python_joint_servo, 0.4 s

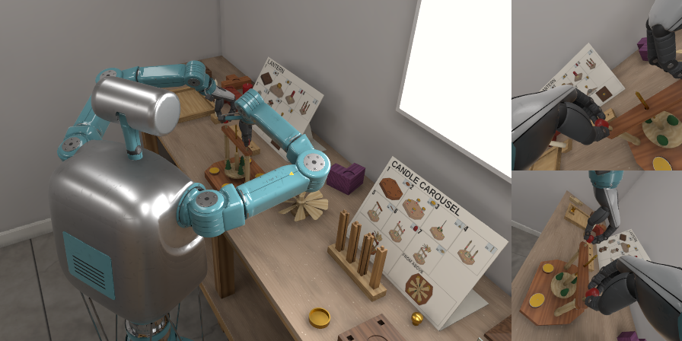R joints 102 35 -71 111 -104 83 -135, 489 -75 232, 0 0 -100, 86 51 0, 12, tips 16 34 124, 24 60 125, 6 61 125. L joints 116 28 -91 90 80 -71 47, 575 72 232, 0 0 -100, -94 34 0, 13, tips 16 -32 125, 24 -59 125, 7 -60 126. Torso joints 300. Base. Camera -625 -818 1084, 68 43 -59, 54 -84 0
right.servo_j([1.787, 0.614, -1.234, 1.935, -1.822, 1.448, -2.355])
right.gripper.move(0.012)
right.move_thumb(0.016, 0.034, 0.124)
right.move_index(0.024, 0.060, 0.125)
right.move_middle(0.006, 0.061, 0.125)
left.servo_j([2.016, 0.484, -1.590, 1.576, 1.394, -1.232, 0.812])
left.gripper.move(0.013)
left.move_thumb(0.016, -0.032, 0.125)
left.move_index(0.024, -0.059, 0.125)
left.move_middle(0.007, -0.060, 0.126)
torso.move(0.300)
base.move(0.000, 0.000, 0.000)

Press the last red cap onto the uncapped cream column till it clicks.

right.servo_j([1.777, 0.620, -1.238, 1.945, -1.832, 1.441, -2.351])
right.gripper.move(0.000)
right.move_thumb(0.015, 0.046, 0.120)
right.move_index(0.023, 0.054, 0.123)
right.move_middle(0.006, 0.055, 0.122)
left.servo_j([2.005, 0.483, -1.594, 1.580, 1.382, -1.224, 0.819])
left.gripper.move(0.000)
left.move_thumb(0.015, -0.043, 0.122)
left.move_index(0.023, -0.055, 0.124)
left.move_middle(0.006, -0.052, 0.122)
